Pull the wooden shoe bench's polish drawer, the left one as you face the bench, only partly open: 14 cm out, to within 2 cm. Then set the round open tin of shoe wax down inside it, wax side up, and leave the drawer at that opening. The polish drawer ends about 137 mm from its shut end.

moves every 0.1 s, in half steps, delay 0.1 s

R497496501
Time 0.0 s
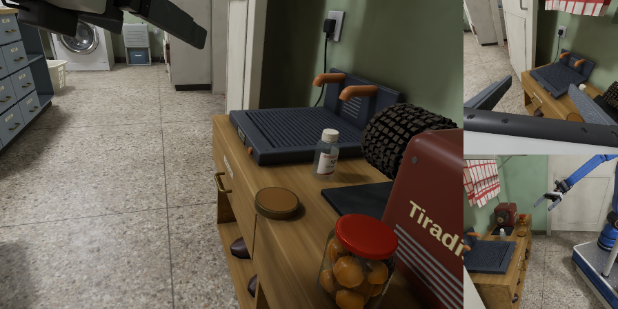C527 R479512360539535585590506457128

R500506506497498501500
R499518516491494501500
R501538532484490503500
R499554544478488504493
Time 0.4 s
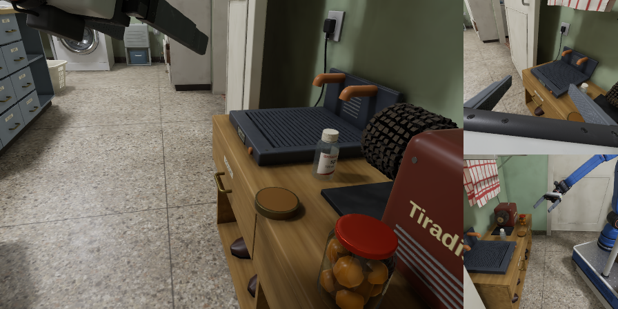C527 R479516363535540584591505460128

R500568552474484504500
R502572555470482503471
R504574556466482500500
R504574554467484498464
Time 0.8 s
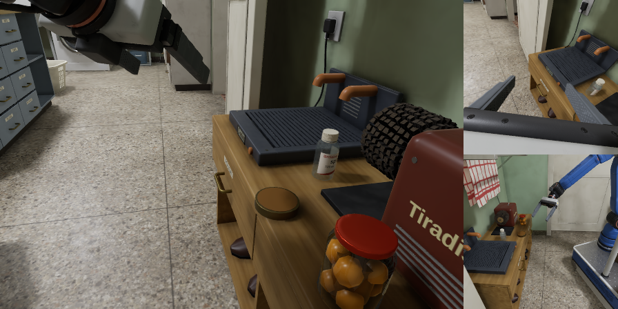C527 R480530372525556579595501469100

R505574552468484496500
R507576550466484494478
R507576550467484492500
R509574551468486490477
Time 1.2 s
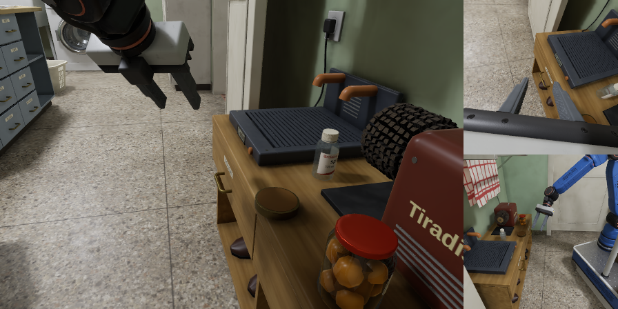C527 R481546383519573566598491482055

R512574550469486486500
R514576550469484484488
R514582550472484483500
R517584552472484481500
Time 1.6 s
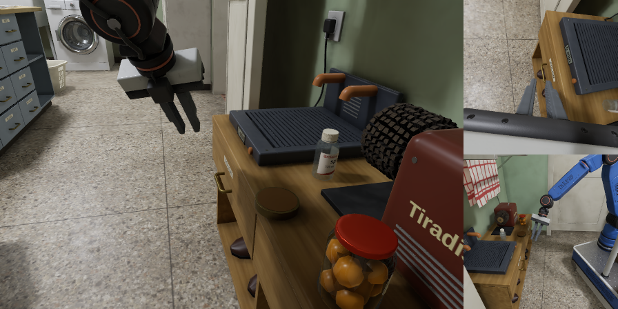C527 R484565395520585549598478498020

R520586550475484480500
R522586549477484480500
R522582545481486481500
R522576538484488484500
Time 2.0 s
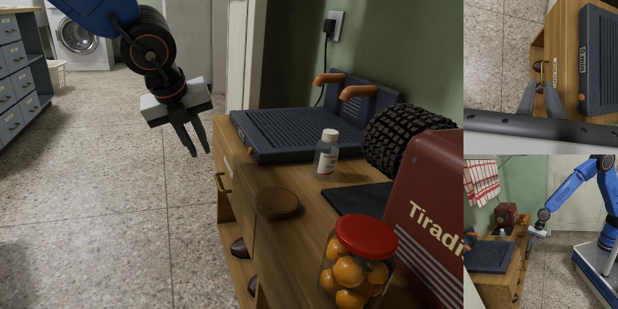C527 R489582404526589538594467512020

R519560527487490488500
R514542517492492491500
R507518511498496493500
R503504503
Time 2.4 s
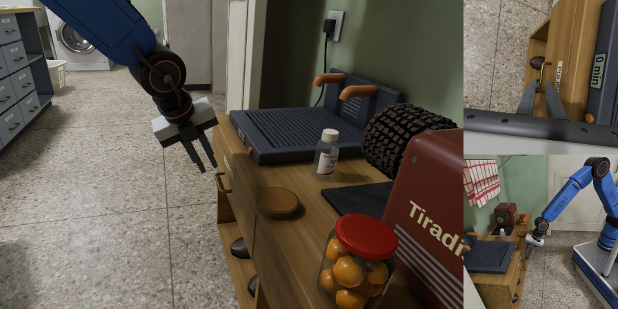C527 R492594409531589533590461521020

R500498500
hold
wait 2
R498494499
R498492499
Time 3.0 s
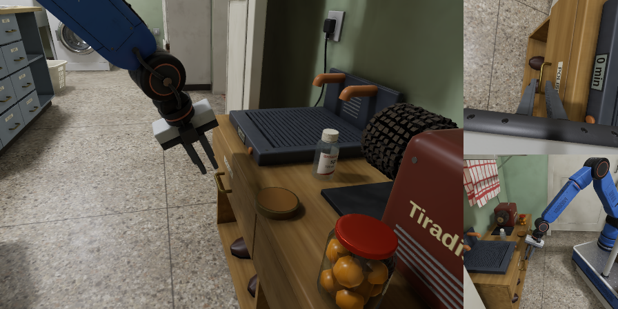C527 R492595410531589533590461521020

R498492499
hold
hold
R505512504498500499500
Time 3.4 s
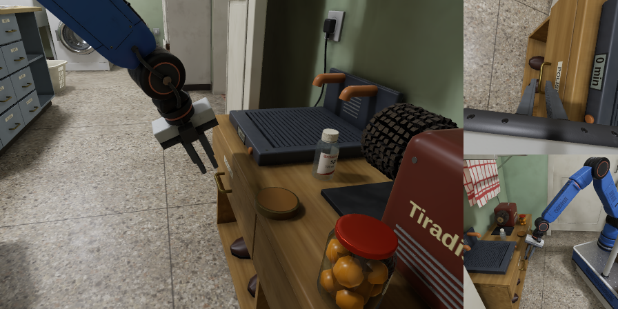C527 R492594409531589533590461521020

R510530509
R514548515
R518552516
R516548516
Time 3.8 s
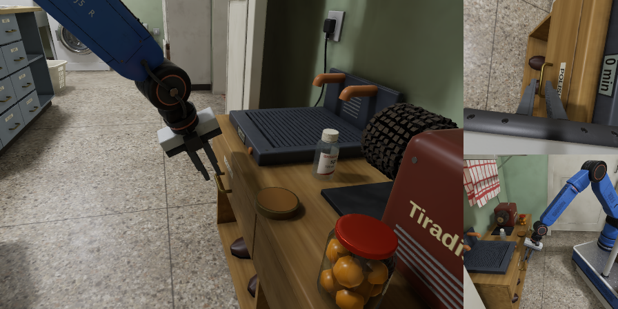C527 R495603412531590532590461522020

R512536514
R509526511
R508518509
R505510506
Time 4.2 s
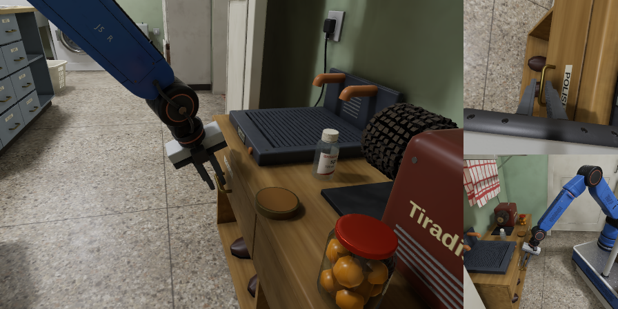C527 R498610414531589532590461521020

hold
hold
R498496499500500500480
hold
hold
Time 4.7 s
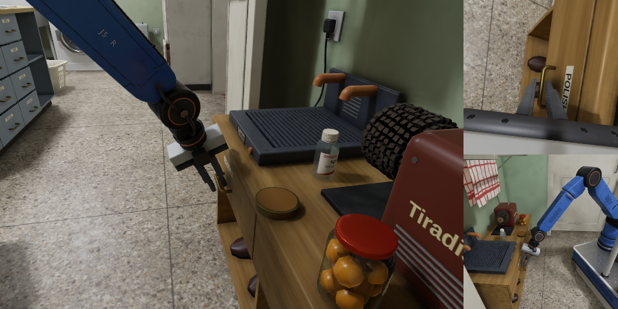C527 R498611415531589532590461521020

hold
R498496499500502500500
hold
hold
R496496499
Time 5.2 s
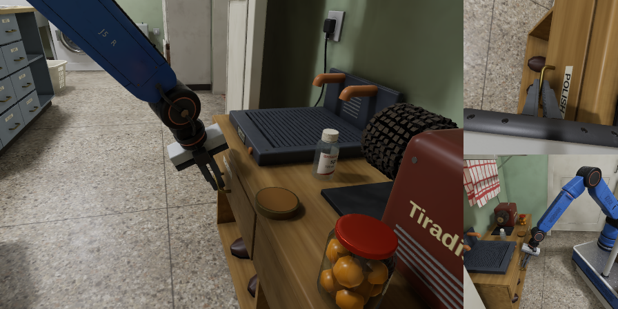C527 R498611415531590532589461523008

R484496497
R471496493502502501500
R451496489503502503500
R437498487
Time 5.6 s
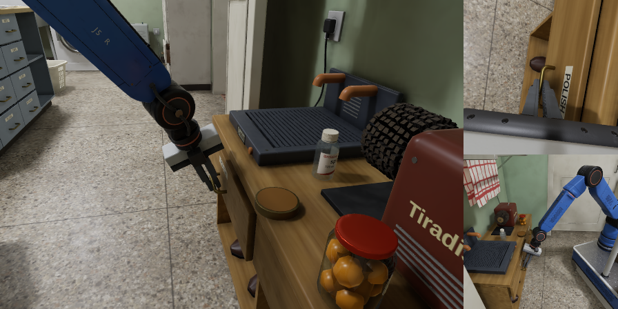C527 R493611413531590532589461523008

R428498484503502505500
R423498484503502505500
R421498484503500505500
R423498484
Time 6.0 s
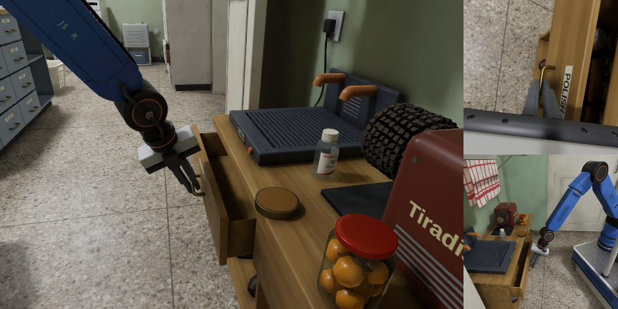C527 R480611410530590532589462523008

R429498486502500507500
R437498489
R452498491
R466498496503502505500
